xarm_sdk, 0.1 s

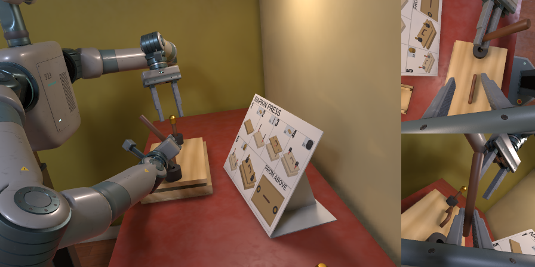R 432 -35 192, 11 99 -8, 83 -4 56, 16. L 445 76 240, 11 -33 -94, -94 -34 1, 59. Base. Camera 557 -965 565, -2 93 -36, 99 -3 -14
right.set_servo_cartesian([432.1, -35.0, 191.6, 98.4, -55.3, 166.8])
right.set_gripper_position(110)
left.set_servo_cartesian([445.3, 76.0, 239.7, 179.6, -20.5, -70.1])
left.set_gripper_position(389)
base.move(0.0, 0.0, 0.0)

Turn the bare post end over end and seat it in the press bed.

right.set_servo_cartesian([432.5, -35.2, 181.9, 103.4, -66.2, 162.4])
right.set_gripper_position(2)
left.set_servo_cartesian([441.4, 62.3, 232.6, 179.6, -23.6, -75.6])
base.move(0.1, -0.1, 0.0)
